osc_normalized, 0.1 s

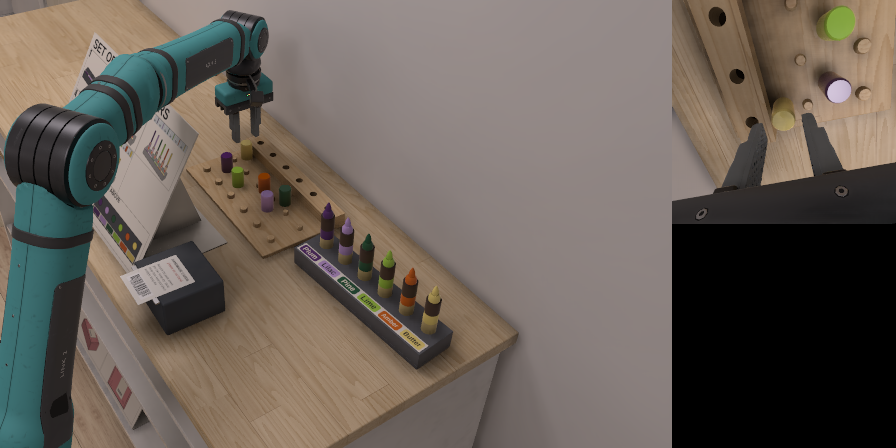R 745 444 72, 0 0 -100, -100 2 0, 35. Base. Camera 61 -710 971, 48 59 -65, 80 -60 5

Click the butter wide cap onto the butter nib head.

[0.002, -0.003, -0.045, 0.000, 0.000, 0.000, 0.36, 0.000, 0.000, 0.000]
